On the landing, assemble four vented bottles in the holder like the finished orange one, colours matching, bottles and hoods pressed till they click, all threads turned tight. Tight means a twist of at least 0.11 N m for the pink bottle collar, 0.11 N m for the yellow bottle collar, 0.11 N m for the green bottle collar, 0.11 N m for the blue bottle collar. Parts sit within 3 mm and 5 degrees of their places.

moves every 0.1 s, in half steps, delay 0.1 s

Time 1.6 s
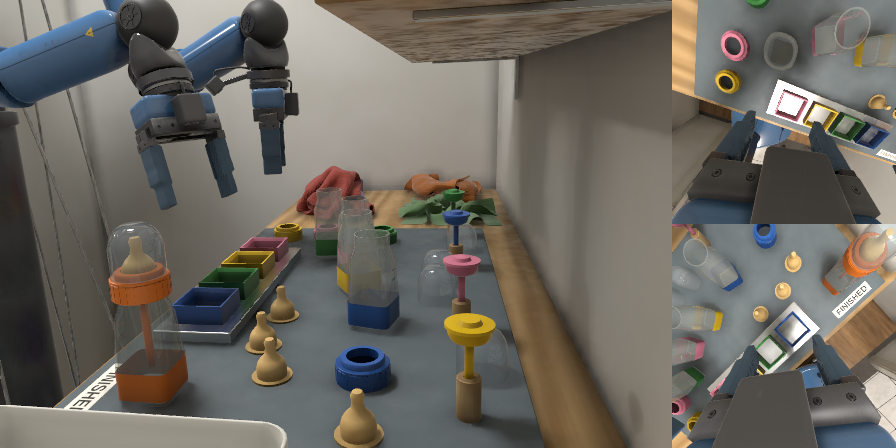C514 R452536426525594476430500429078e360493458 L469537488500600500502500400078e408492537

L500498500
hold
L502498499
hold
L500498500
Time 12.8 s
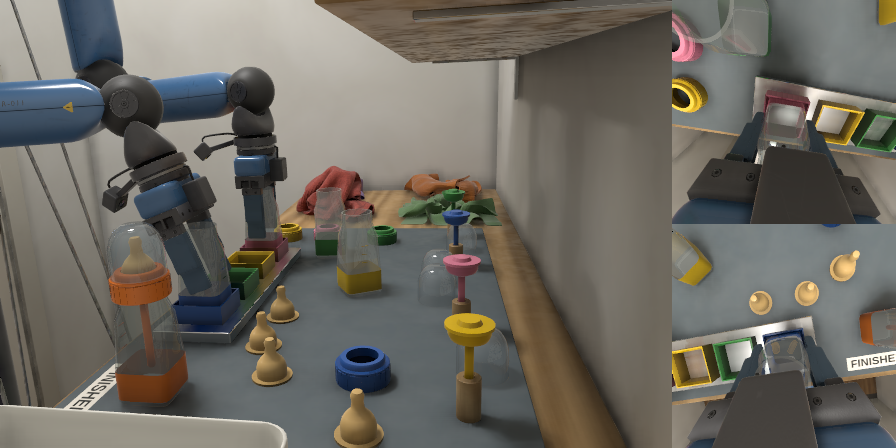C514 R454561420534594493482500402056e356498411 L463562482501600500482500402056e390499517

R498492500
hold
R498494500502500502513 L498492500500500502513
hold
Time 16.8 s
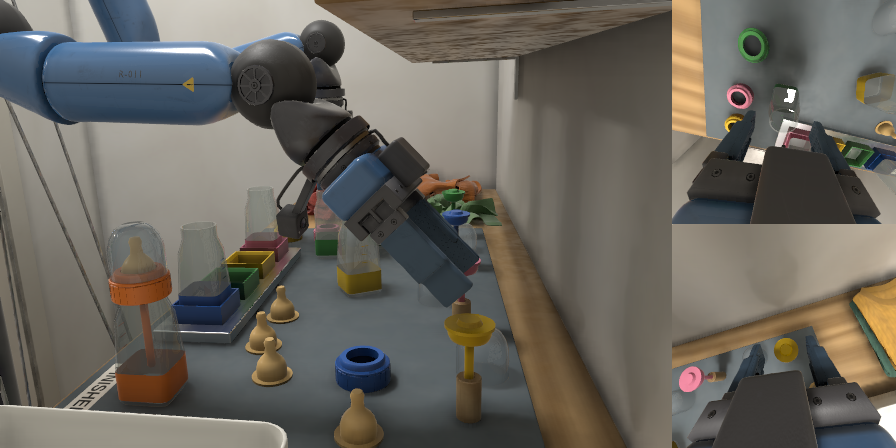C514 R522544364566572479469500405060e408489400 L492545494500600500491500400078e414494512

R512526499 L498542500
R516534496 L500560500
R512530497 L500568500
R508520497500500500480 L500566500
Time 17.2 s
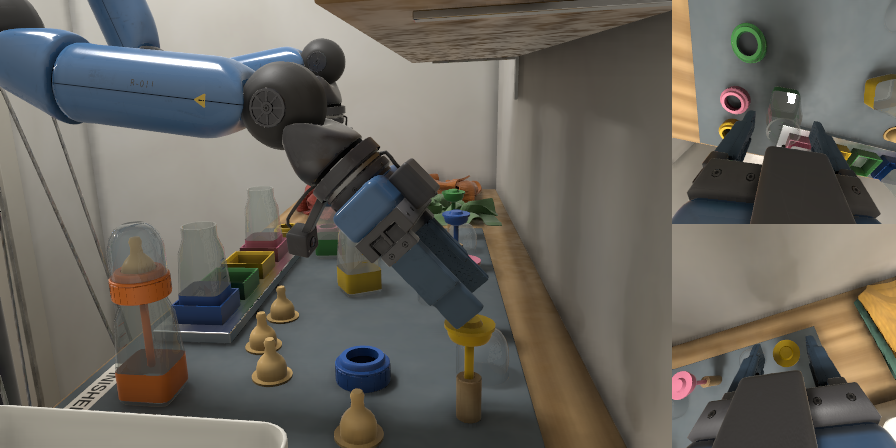C514 R524550363566572479469500405060e412486399 L491554494500600500491500400078e414494512

R504512500 L500550500
R502504500 L498530500500500500474
L498512500
L498504500
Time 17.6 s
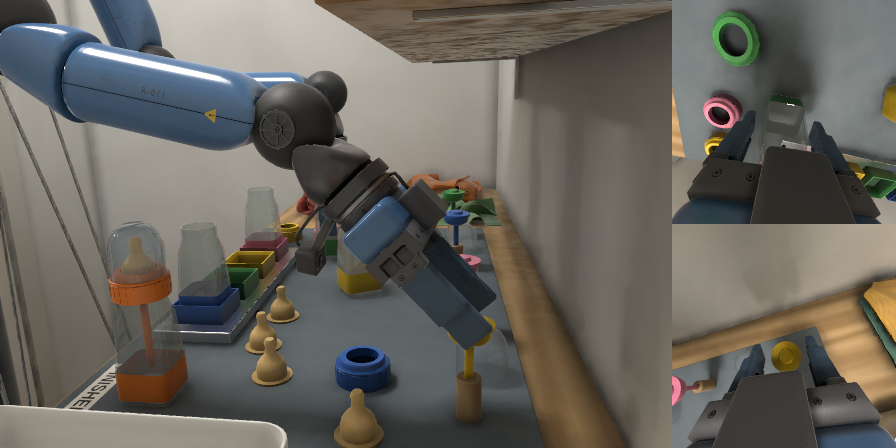C514 R526553363566572479469500405060e415484398 L492565494500600501491500400078e415494512

hold
hold
hold
L500500500500500500493
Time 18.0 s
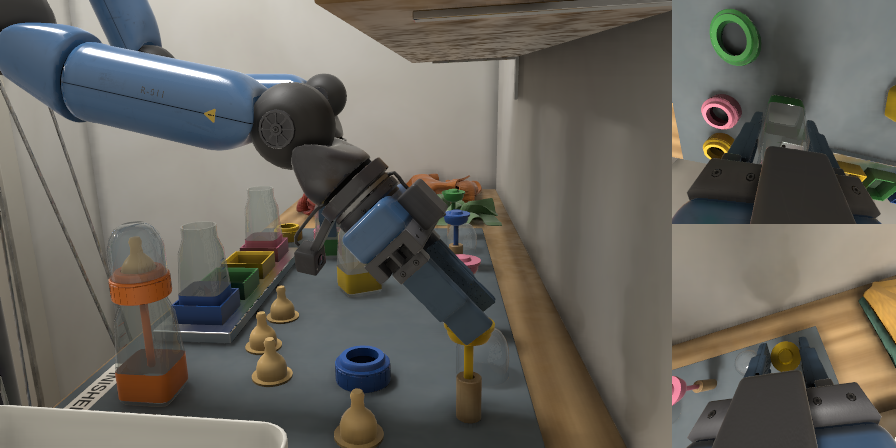C514 R525553363566572479469500405042e415484398 L491566494500600500491500400059e415494512

hold
L500498500
L500490500
L500478500
L498462496
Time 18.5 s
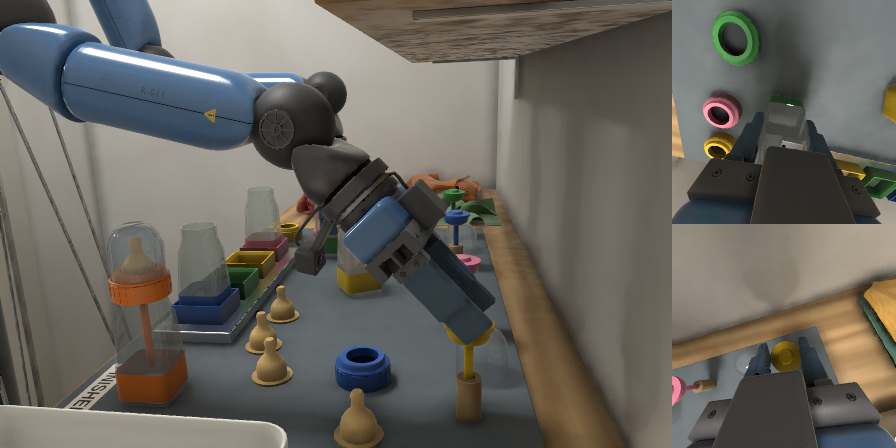C514 R525553363566572479469500405042e415484398 L491564494500600500491500400056e415494512

L493450489
L485458471
L475474452500502500500
L465486431500504500500
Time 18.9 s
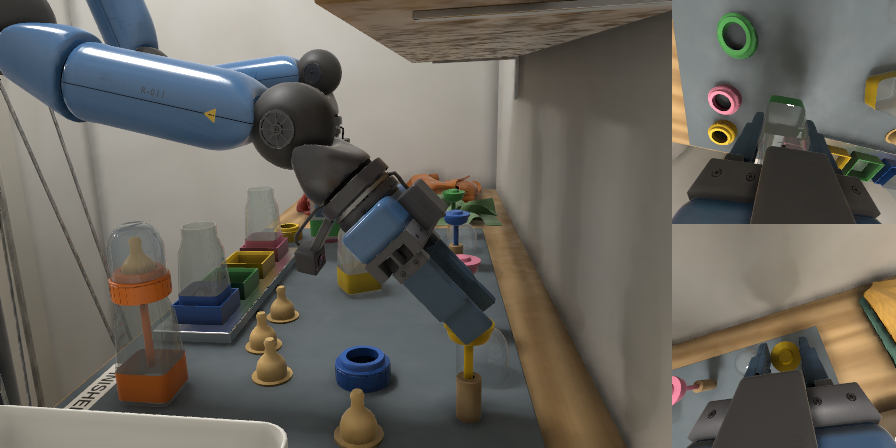C514 R525553363566572479469500405042e415484398 L490556491500600500491500400056e413495512

L457490416498504500500
L452490411498504500500
L446492411500504500500
L443494414500504500500
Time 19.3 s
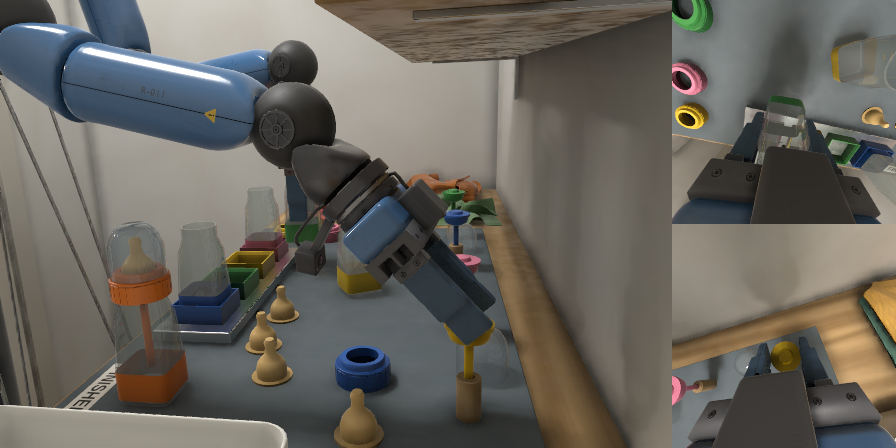C514 R525553363566572479469500405042e415484398 L479553471500600500488501401056e408496508

L439496416498504502500
L435498418498504502500
L435498422498504500500
L442500432498504500500
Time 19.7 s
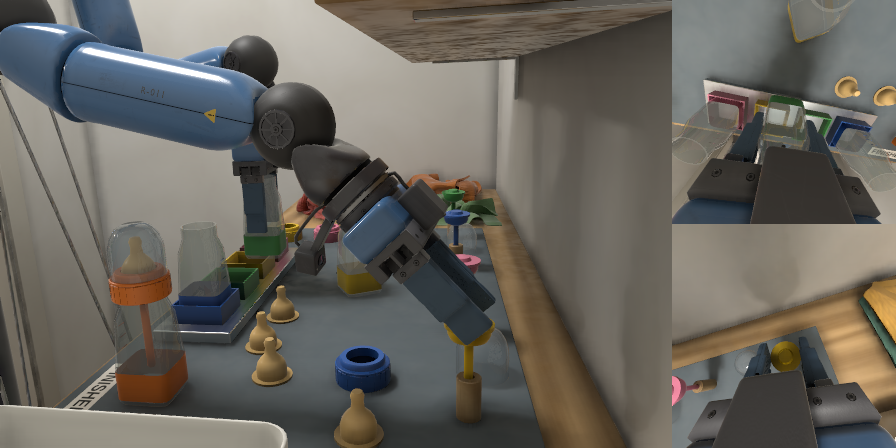C514 R525553363566572479469500405042e415484398 L465553453500600501485501401056e405496504

L452502443
L468502459500502500500
L481502476
L491500489
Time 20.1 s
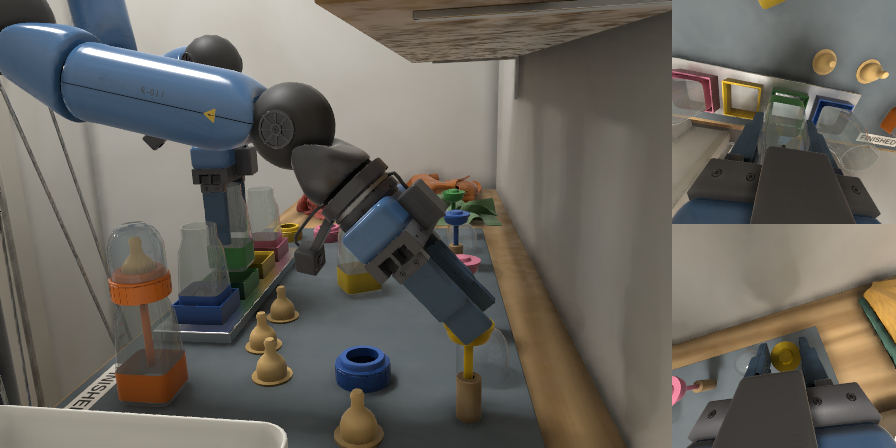C514 R525553363566572479469500405042e415484398 L456553442500600500483501402056e402496501

hold
hold
hold
L500510500500500500490
L500522500
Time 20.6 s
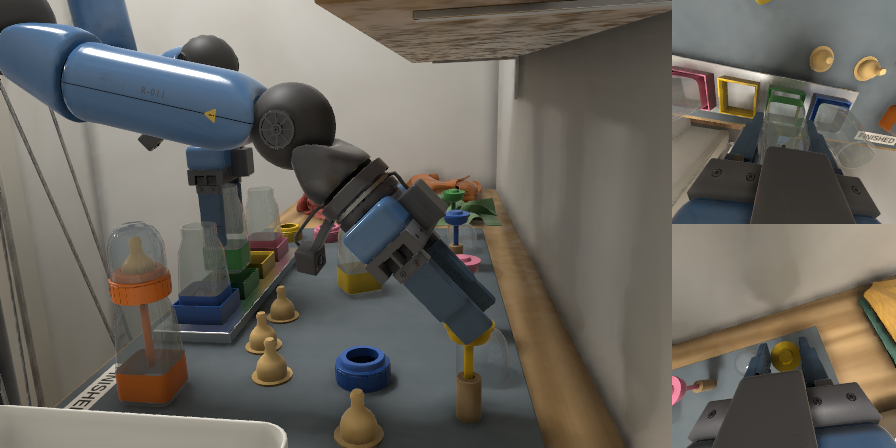C514 R525553363566572479469500405042e415484398 L455553441500600500483500402056e402496501

L500526500
L500526500
L498528500
L498530500
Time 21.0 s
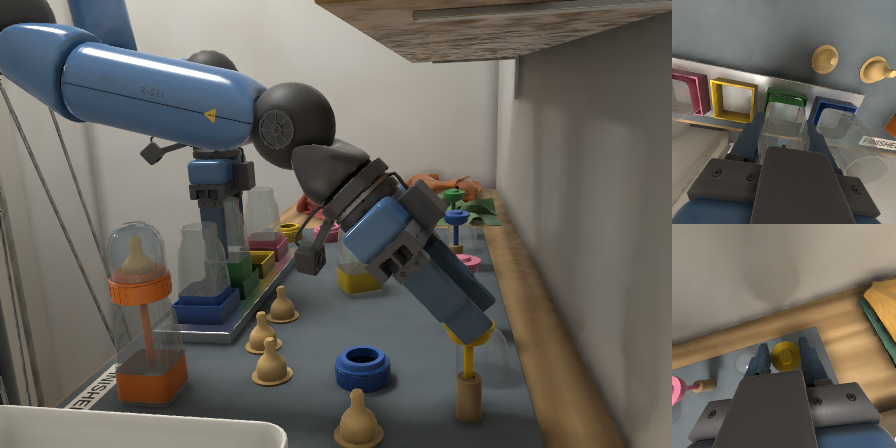C514 R525553363566572479469500405042e415484398 L455559441500600500483500402056e403496501

L500530502
L500532500
L500534500
L500532500
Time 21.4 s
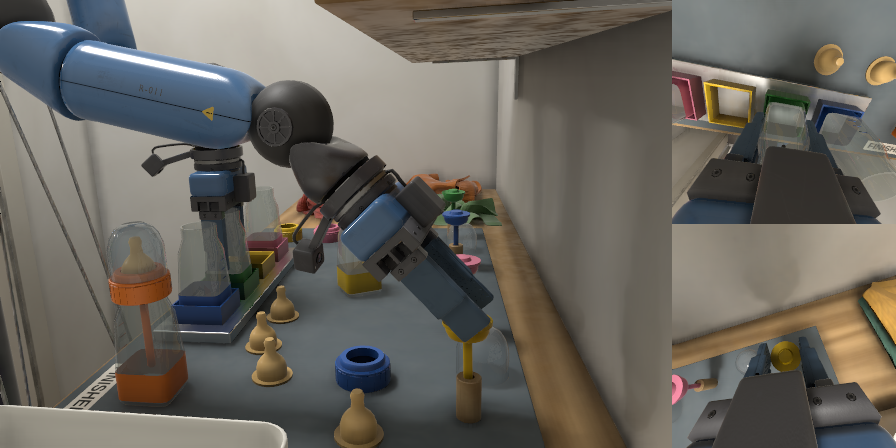C514 R525553363566572478469500405042e415484398 L455562441500600500483500402056e403495500

L498514500
L498498500
L498494500
hold
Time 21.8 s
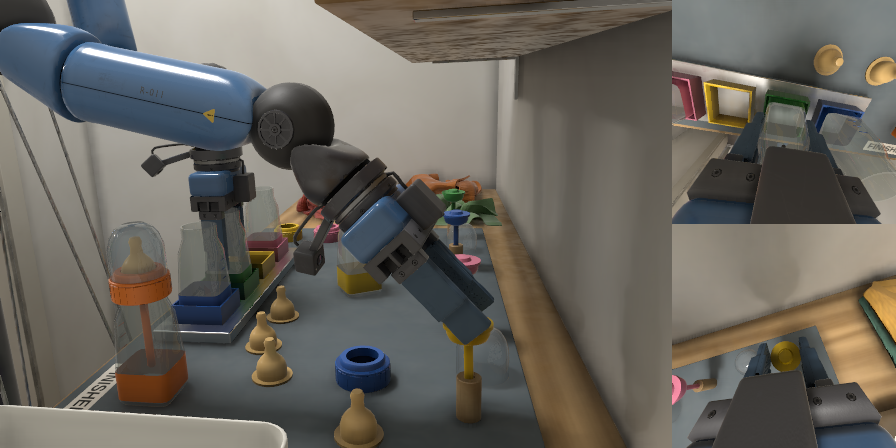C514 R526553363566572479469500405042e415485398 L455562441501600500483500402056e402496501

hold
hold
L500494500500502502513
hold
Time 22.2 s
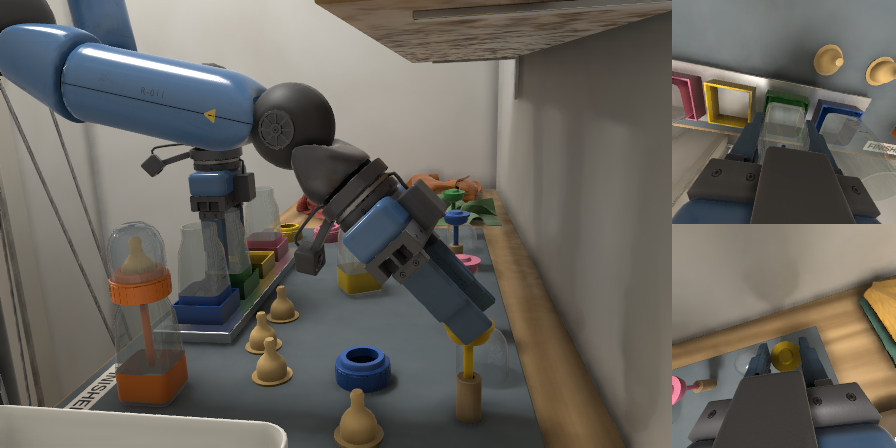C514 R525553363566572479469500405042e415485398 L455562441501600500483500402056e402496501

hold
hold
hold
hold
L498498500
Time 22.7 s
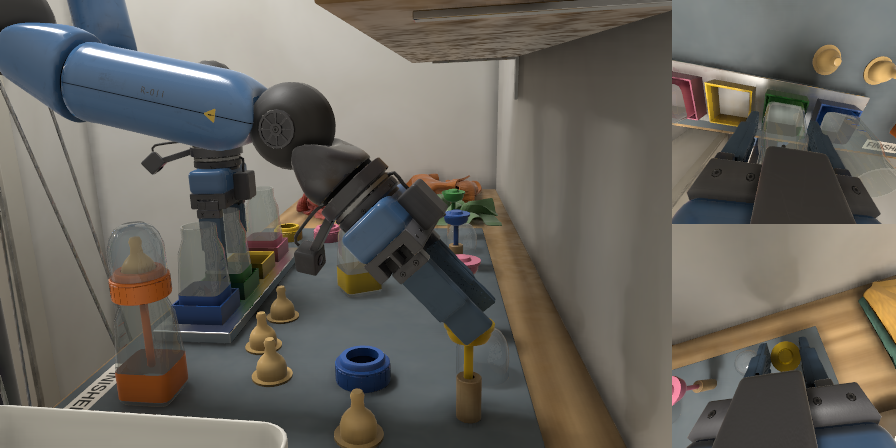C514 R525553363566572479469500405042e415484398 L456561441500600500482500402069e403495501

L498490500
L500480500
L500460500
L500440500
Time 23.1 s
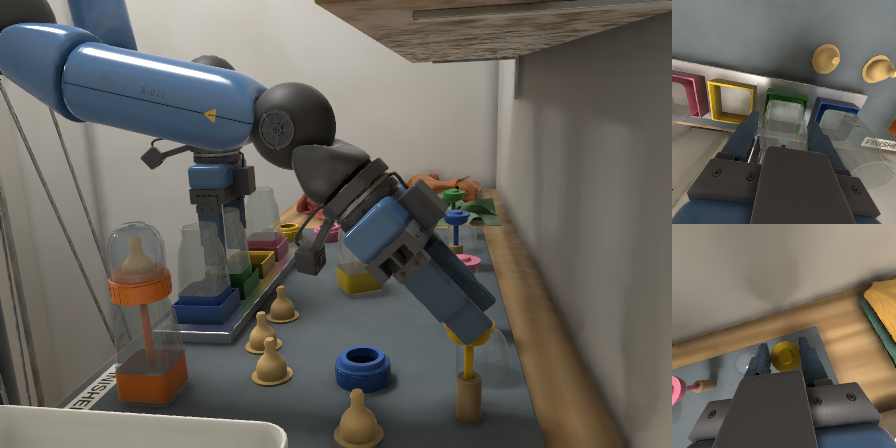C514 R525553363566572479469500405042e415484398 L455559441500600500482500402069e402496501

L500434500
L504438502500498500509
L517454504500494498500
L535474504500488496500
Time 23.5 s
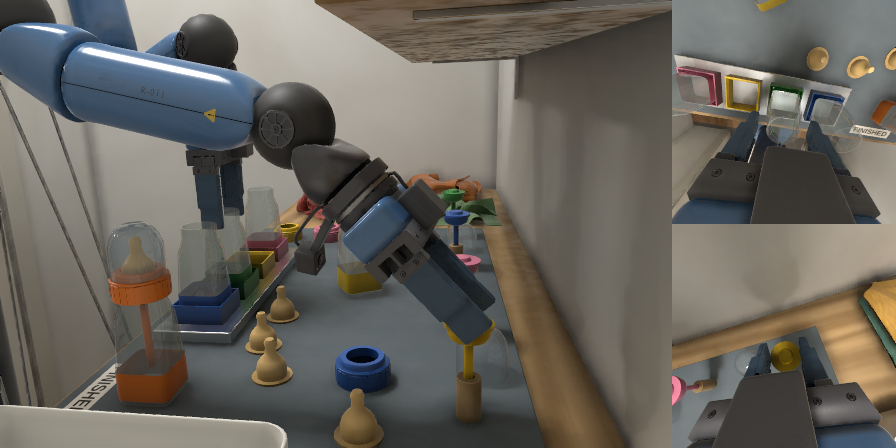C514 R525553363566572479469500405042e415484398 L456545441500600500482500402069e403495500

L557492506499482494500
L575502510499476492500
L590506513501470490500
L598506514501468490500
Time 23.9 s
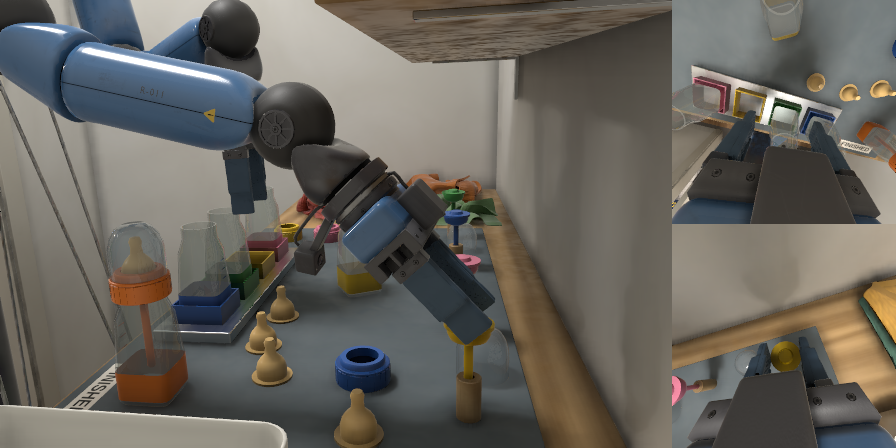C514 R525553363566572479469500405042e415484398 L468542443504600500495500400078e408494498

L600506514501468488500
L598506514501468488500
L586506513503472490500
L569504509503478492500
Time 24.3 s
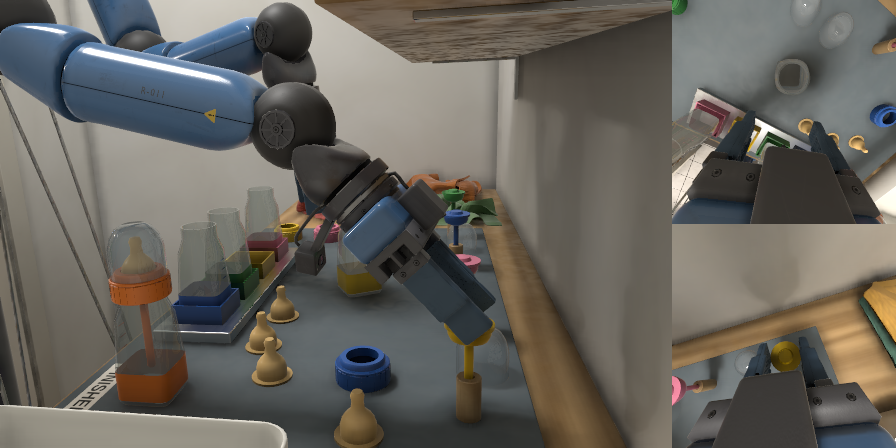C514 R525553363566572479469500405042e415484398 L489544445512599503520500402078e419489493

L549502507501484494500
L528500503500490496500
L512500503
L502500502
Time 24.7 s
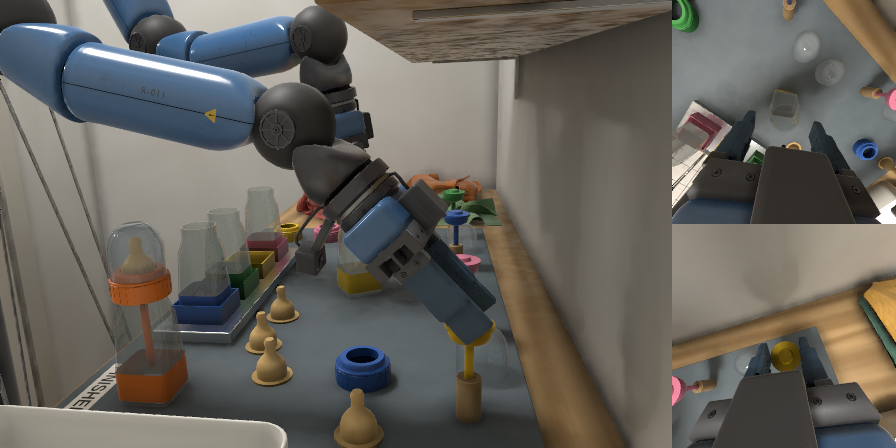C514 R525553363566572479469500405042e415484398 L501545447515599506533500405078e427484490

hold
hold
hold
L500510500
L500522500
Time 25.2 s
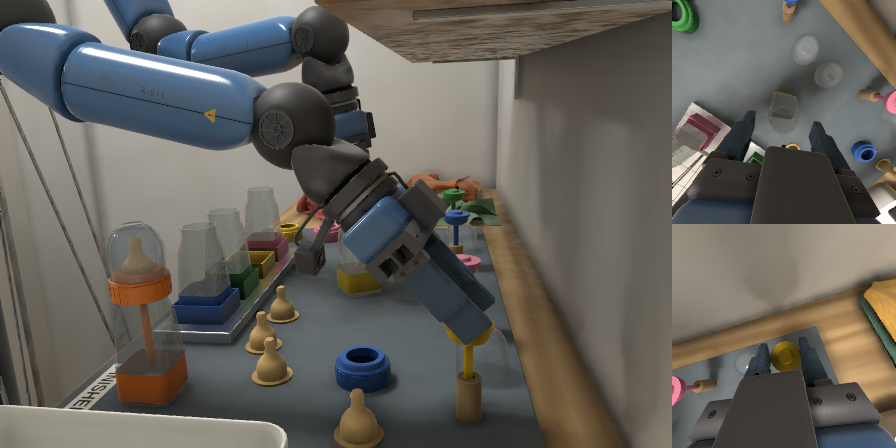C514 R525553363566572479469500405042e415484398 L501545447516599506533500406078e427484490

L502542500
L504560502500502498500
L506568503
L506564501
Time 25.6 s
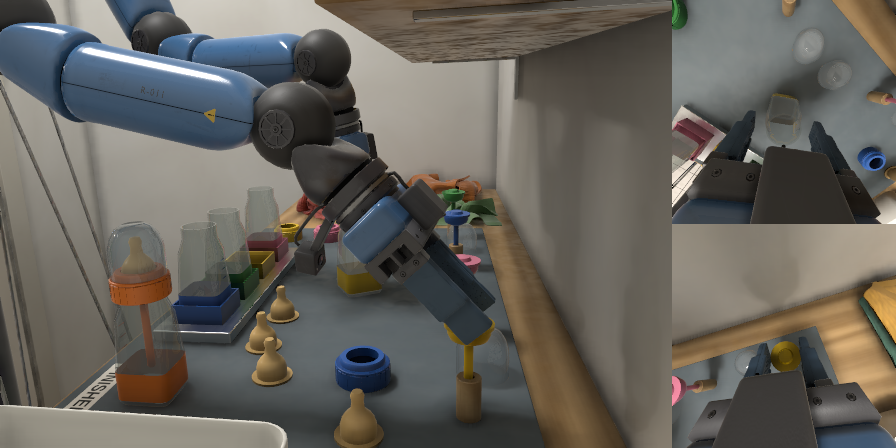C514 R525553363566572479469500405042e415484398 L502554447516599506532500405078e428483489

L504546502
L500530500500500500474
L500514500
L500506500
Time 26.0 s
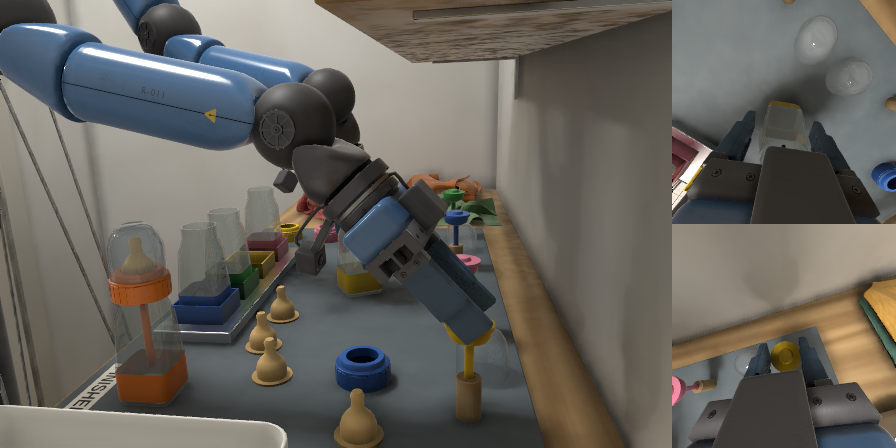C514 R525553363566572479469500405042e415484398 L503565448516598506532500405078e431480487

L500500500
hold
hold
hold
L500498500500500500493
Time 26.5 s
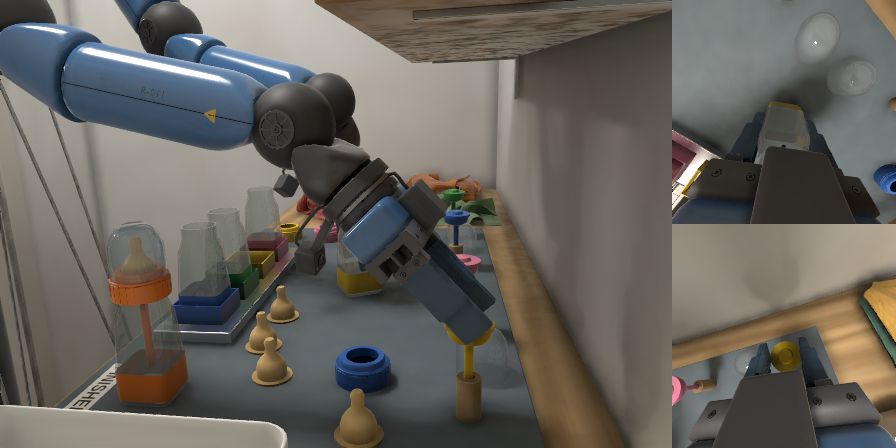C514 R525553363566572479469500405042e415484398 L503566447516598506532500405057e432480487

hold
L500488500
L498474500
L494460503500502500504
L485454506500504500500
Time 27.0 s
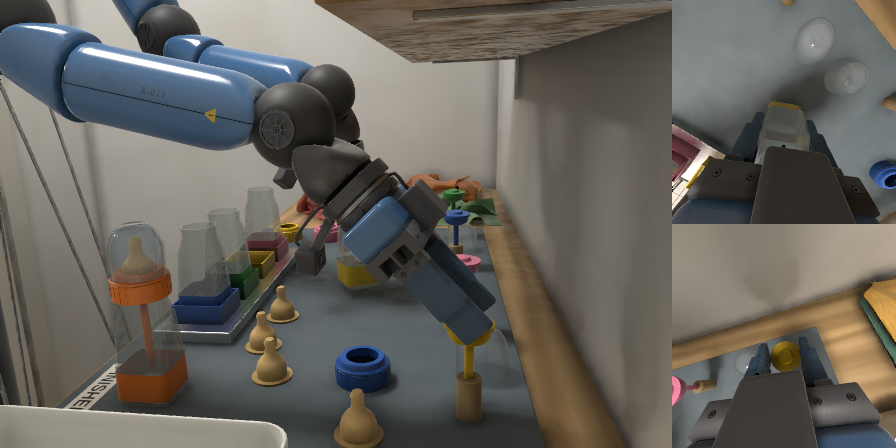C514 R525553363566572479469500405042e415484398 L503562447516598505532500405056e431481488

L463462512500510500500
L440478518500520500500
L418486527500528500500
L405486532500532500500
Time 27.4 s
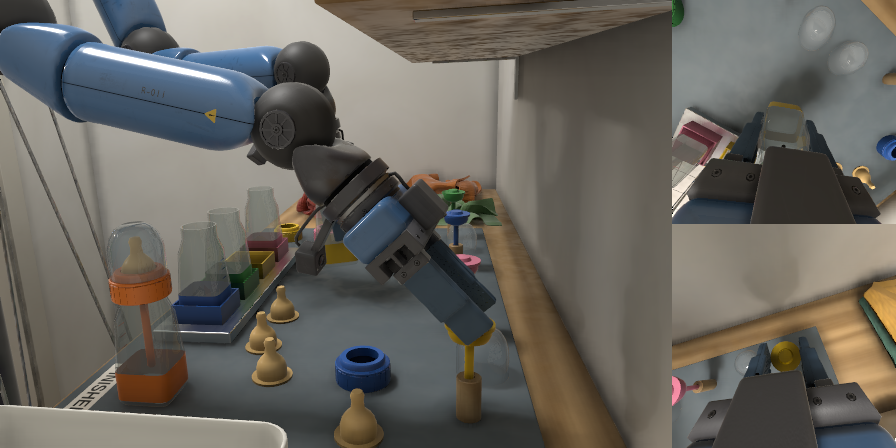C514 R526553363566572479469500405042e415484398 L495555450517598504524500403056e421488494

L397490533502534502500
L395494533502534502500
L405498530500532500500
L420502527500528500500
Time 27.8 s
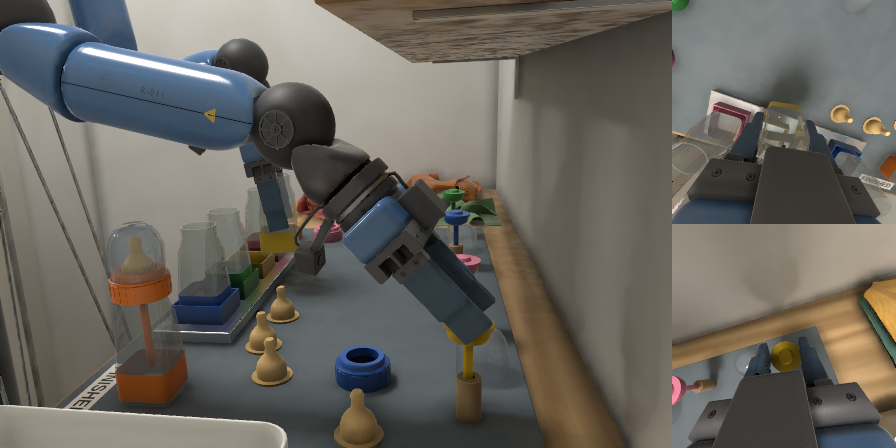C514 R525553363566572479469500405042e415484398 L474553457518598500499500400056e401497507

L446504520500520502500
L467504512500512502500
L484502504500506500500
hold
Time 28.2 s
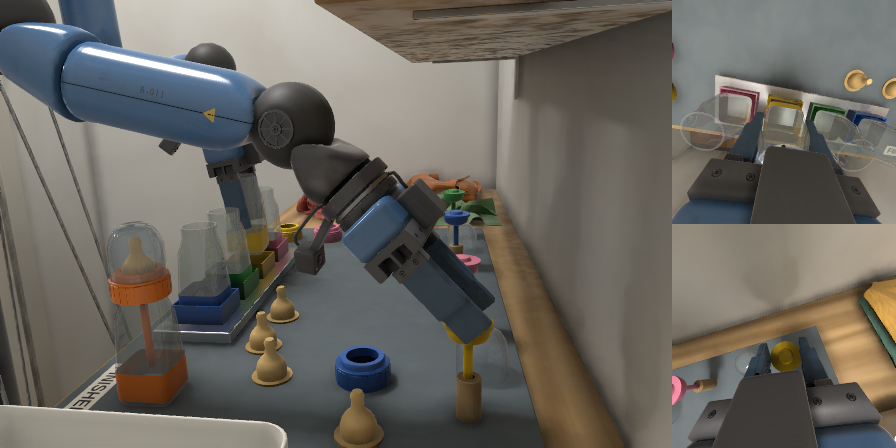C514 R525553363566572479469500405042e415484398 L461553462517598497483500401056e390499515

hold
hold
L500510500500500500490
L500520500
L500526500
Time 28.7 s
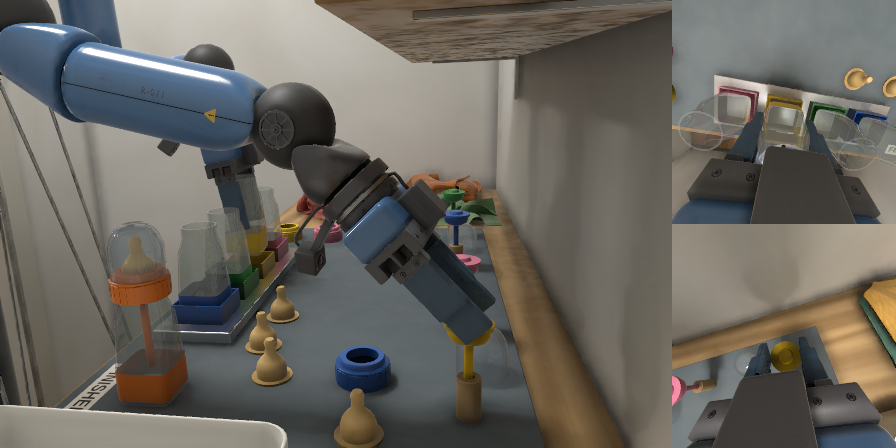C514 R525553363566572479469500405042e415484398 L460554461517598497482500402056e390499516

L498528500
L500530500
L500530500
L500530500
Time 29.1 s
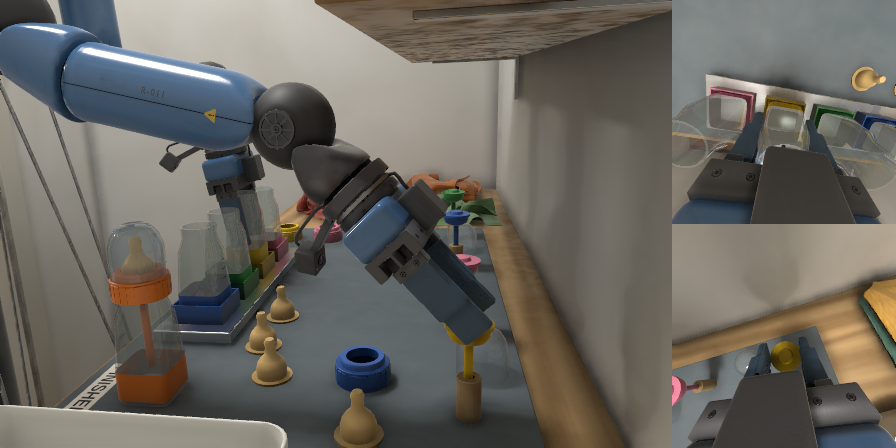C514 R525553363566572479469500405042e415484398 L460561461517598497482500402056e390499516

L502530500
L502532500
L502530500
L500514500
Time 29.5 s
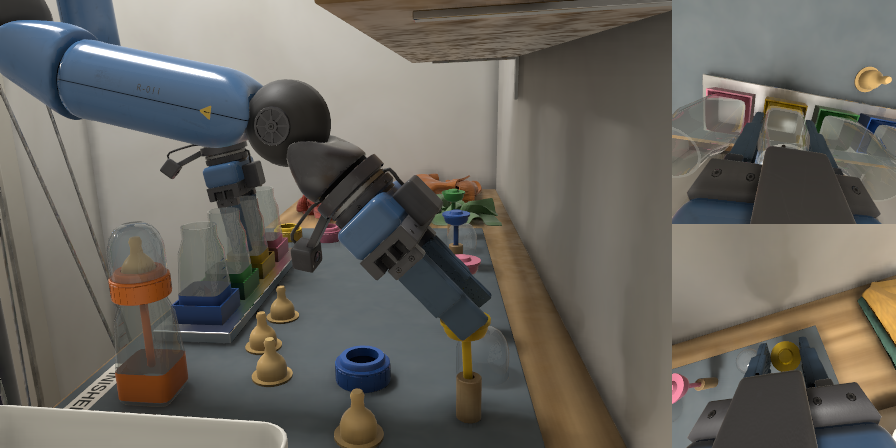C514 R525552363567571478469500405042e415484398 L461562462518598497482500402056e391498515

L498496500
L498492500
hold
hold
